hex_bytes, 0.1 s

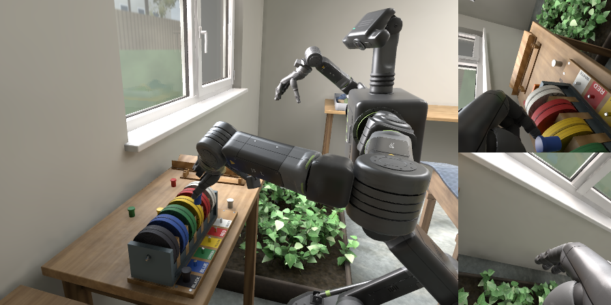R 279 229 1437, 0 100 0, -75 0 66, 96, tips 15 -12 123, 21 106 124, 4 106 125, -13 107 122, -28 104 102. L -73 352 704, -53 83 19, -34 0 -94, 10, tips 15 -28 124, 16 -61 125, 6 -45 63, -10 -42 56, -22 -42 51. Base. Camera 534, 0 33 94, 100 -1 0

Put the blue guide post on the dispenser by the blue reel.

8008008008008008000008008008008008008008008008008008008008008008008918E08507F38077D8FFF800800800800800800800800800800800800800800800800800800
